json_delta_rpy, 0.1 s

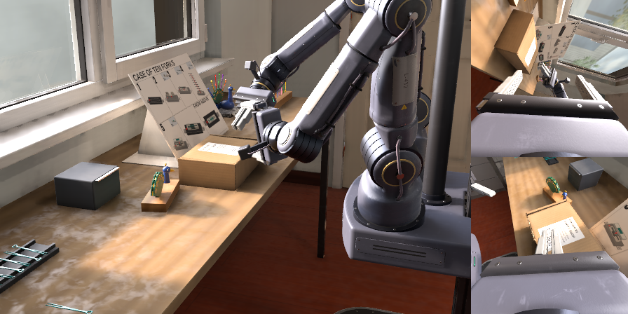R 491 -24 136, 22 79 -57, 96 -27 0, 6. L 380 184 188, 69 -71 -14, 21 1 98, 110. Base. Camera -42 1397 553, 34 -89 -32, -94 -35 -1

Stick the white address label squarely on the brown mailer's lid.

{"right": {"position": {"x": -3.4, "y": -13.6, "z": 16.6}, "grip": 0.42}}
